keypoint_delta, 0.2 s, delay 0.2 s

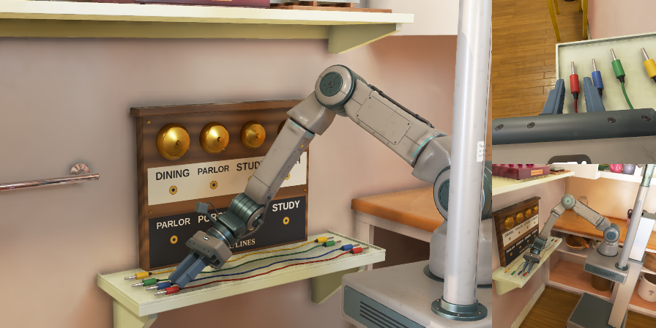R -148 521 1499, -68 60 -43, -53 1 85, 26. Base. Camera 551, 0 17 99, 100 0 0

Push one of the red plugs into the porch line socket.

R492515496501500499500500499 B500500500
